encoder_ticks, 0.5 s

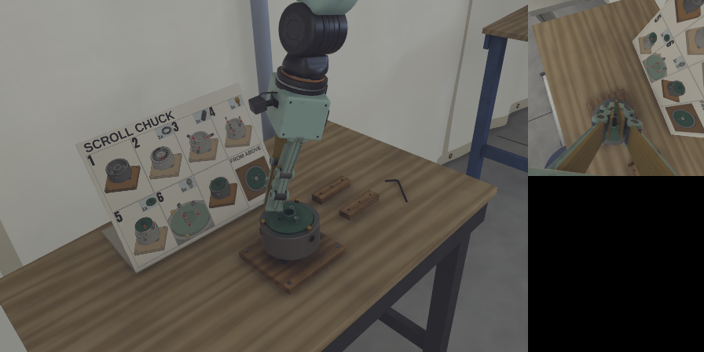R joints 60 35 121 34 13 117, 425 -602 1021, 22 -13 -97, -50 -87 0, 8. Torso joints 223. Camera 922 -4 1597, -52 -65 -56, -75 66 -8
2733,2445,3423,2436,2201,3380,8,223

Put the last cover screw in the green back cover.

2734,2466,3429,2511,2179,3302,0,223
